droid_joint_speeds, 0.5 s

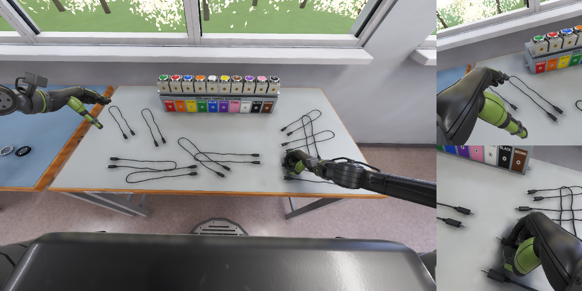R joints 86 83 -128 124 16 -23 102, 373 -275 -4, 2 42 -91, 100 -9 -2, 4, tips 18 33 106, 18 59 107, 7 43 74, -10 40 66, -22 39 60. L joints 104 93 -102 107 93 -44 30, 466 413 201, 15 -40 -90, -98 -18 -8, 96, tips 15 12 123, 21 -106 124, 4 -106 125, -13 -107 122, -28 -104 102. Torso joints 447. Base. Head 1 56. Camera 92 2 555, 56 1 -83, 2 -100 0

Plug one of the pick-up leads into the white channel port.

[-0.02, 0.01, 0.00, 0.02, -0.03, -0.01, 0.02, 1.00, 0.002, 0.011, -0.008, 0.005, -0.024, -0.009, 0.000, 0.000, -0.012, 0.001, 0.000, -0.012, 0.003, 0.002, -0.008, 0.00, 0.00, 0.00, 0.00, 0.00, 0.00, 0.00, 0.00, 0.000, 0.000, 0.000, 0.000, 0.000, 0.000, 0.000, 0.000, 0.000, 0.000, 0.000, 0.000, 0.000, 0.000, 0.000, 0.000, 0.000, 0.000, 0.000, 0.00, 0.00]
